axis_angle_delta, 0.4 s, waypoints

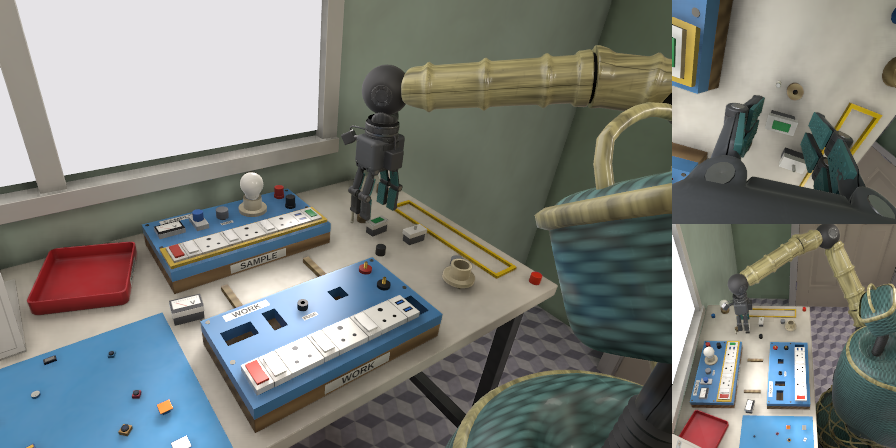R 668 -32 60, -1 0 -100, 33 -94 0, 61. Camera -81 334 509, 80 -30 -52, -32 -94 5

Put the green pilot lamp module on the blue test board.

position: 0.0 0.0 -2.4
